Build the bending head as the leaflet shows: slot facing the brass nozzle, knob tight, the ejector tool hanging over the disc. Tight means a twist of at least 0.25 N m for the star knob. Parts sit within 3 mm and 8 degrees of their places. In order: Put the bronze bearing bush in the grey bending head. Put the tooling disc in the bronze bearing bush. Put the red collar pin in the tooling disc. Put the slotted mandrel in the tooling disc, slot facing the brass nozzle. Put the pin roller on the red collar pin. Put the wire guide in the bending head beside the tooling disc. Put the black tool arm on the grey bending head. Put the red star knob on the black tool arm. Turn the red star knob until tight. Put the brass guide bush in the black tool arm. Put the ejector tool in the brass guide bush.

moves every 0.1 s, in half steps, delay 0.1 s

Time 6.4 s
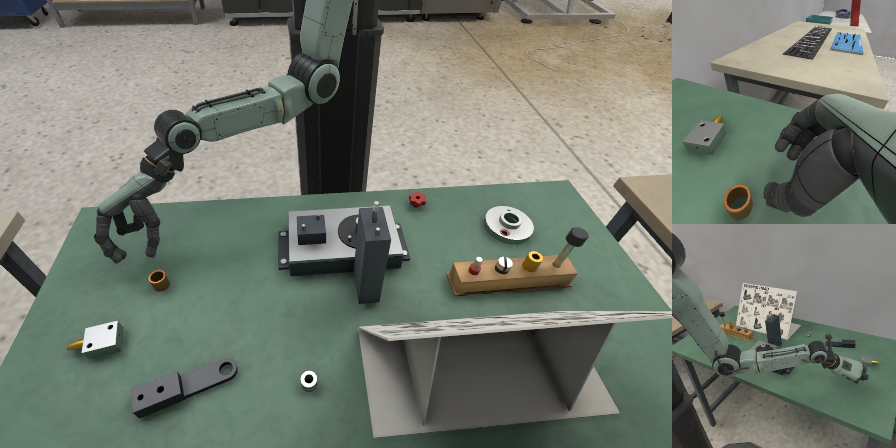C547 R399656369509585448401500484038t520529648i530586649m508586649r487548577e489607463

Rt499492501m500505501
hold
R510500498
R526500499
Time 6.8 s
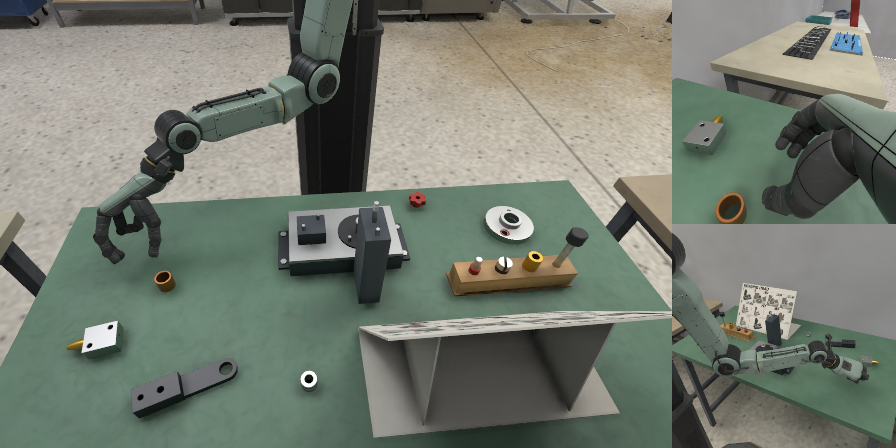C547 R400655369508585449401500485051t519521649i531591650m508592650r487548580e489607463

R540502498
R550506494
R545514484
R525522471
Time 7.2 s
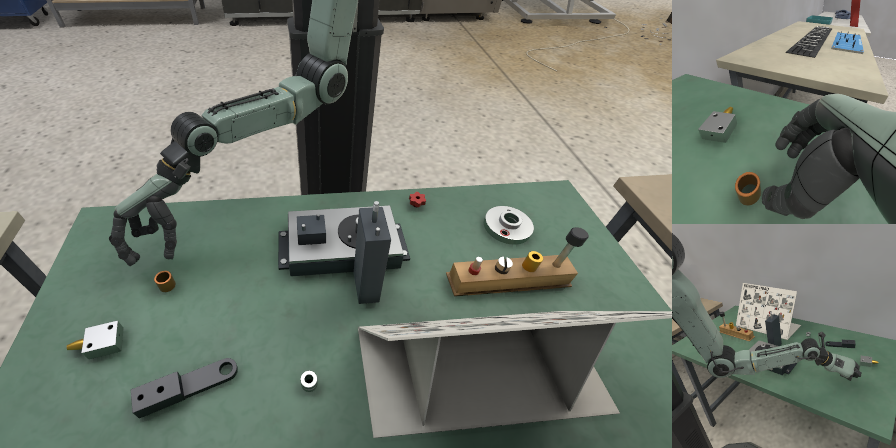C547 R409657368508585449401500485052t519521649i531591650m508592650r487548580e494609466

R509526468500500500500
R503526474
R503522482
R502518488
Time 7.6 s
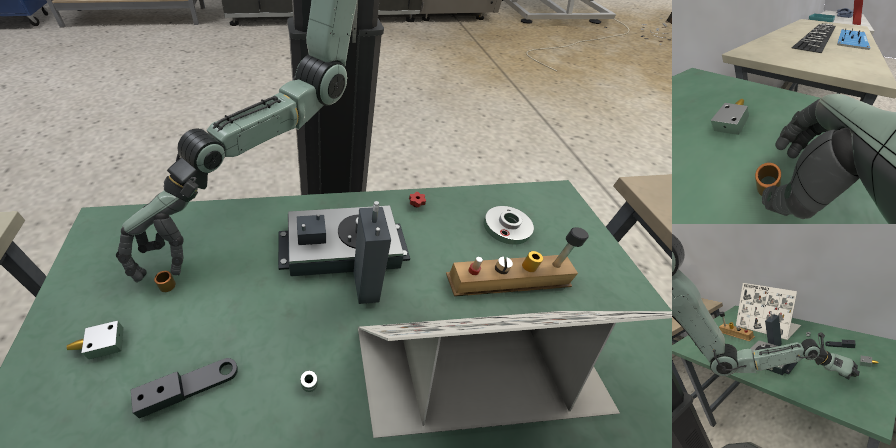C547 R411662362508586449401500485052t519521649i531591650m508592650r487548580e494608463

R502512492
R502506496
hold
Rt500503500
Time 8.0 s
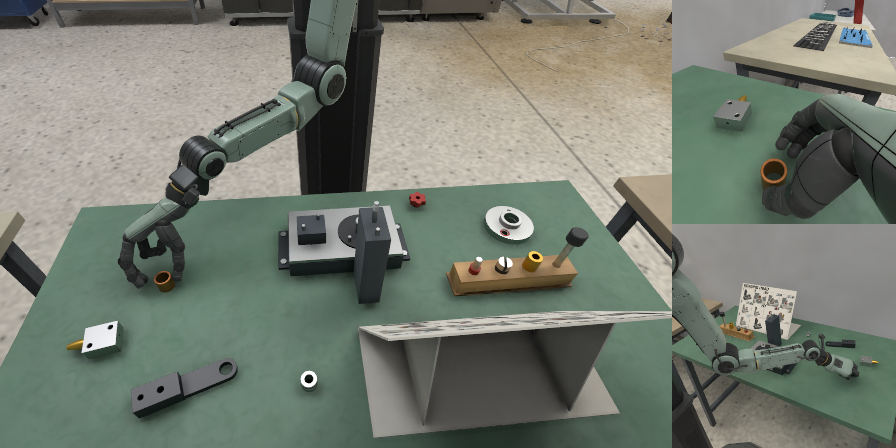C547 R412664360508585449401500485052t519521649i531591650m508592650r487548580e493608462

Rt500506500i500496500m500496500
Rt500510500i500493500m500493500
Rt500511500i500490500m500490500
Rt500500499i500489500m500489500
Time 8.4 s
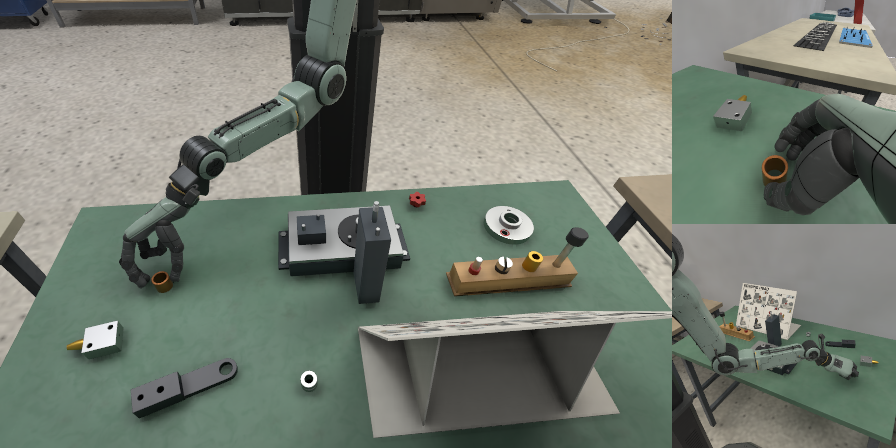C547 R412664360508585449401500485040t519528649i531586650m508586650r487548580e493608462

Rt500500499i500496500m500496500
Rt500505499m500499499r500500499
Rt501512499i499499499m500499499r500500496
Rt501513498i499497499m500497499
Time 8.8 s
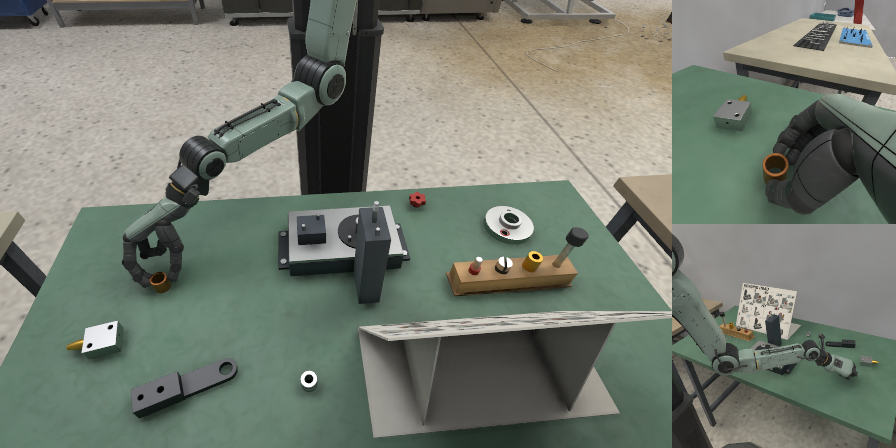C547 R412664360508585449401500485030t519531648i531581650m508580649r487548579e493608462

Ri499495499m500497499r500500496
Ri499491498m500497499r500500497
Rt501508498m500497499r500500497
Rr500500497
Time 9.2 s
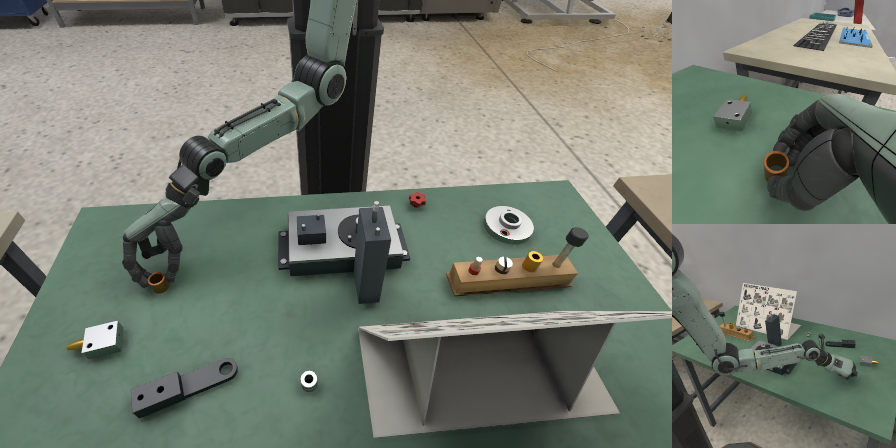C547 R412664360508585449401500485026t519535648i531582650m508578649r487548574e493608462

Rt502509498r500501497
R504490502r500501497
R510472502
R524462505500494500500r500501497
